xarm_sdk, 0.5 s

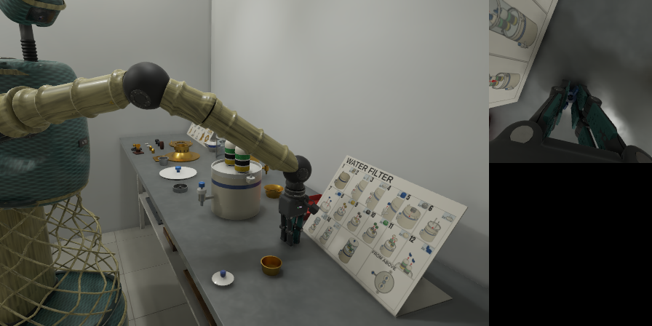R 970 -223 21, 0 1 -100, -82 -57 0, 15. Base. Camera 831 -1135 557, -2 95 -31, 100 3 4
arm.set_servo_cartesian([969.5, -222.7, 21.0, -179.9, 0.5, -55.2])
arm.set_gripper_position(117)
base.move(0.0, 0.0, 0.0)

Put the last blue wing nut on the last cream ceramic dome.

arm.set_servo_cartesian([967.7, -220.6, 68.2, -179.9, 0.0, -52.7])
arm.set_gripper_position(0)
